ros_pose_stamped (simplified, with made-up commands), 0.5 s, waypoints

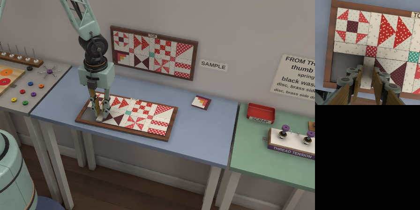R 391 -311 45, 0 0 -100, 6 -100 0, 24. Base. Camera -482 -810 972, 72 20 -67, 30 -95 3
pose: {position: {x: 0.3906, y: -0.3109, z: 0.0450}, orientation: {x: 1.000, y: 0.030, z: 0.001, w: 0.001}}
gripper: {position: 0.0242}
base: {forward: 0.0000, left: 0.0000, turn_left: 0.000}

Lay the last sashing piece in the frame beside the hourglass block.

pose: {position: {x: 0.3918, y: -0.3121, z: 0.0420}, orientation: {x: 1.000, y: 0.028, z: 0.001, w: 0.002}}
gripper: {position: 0.0392}
base: {forward: 0.0001, left: -0.0001, turn_left: 0.000}
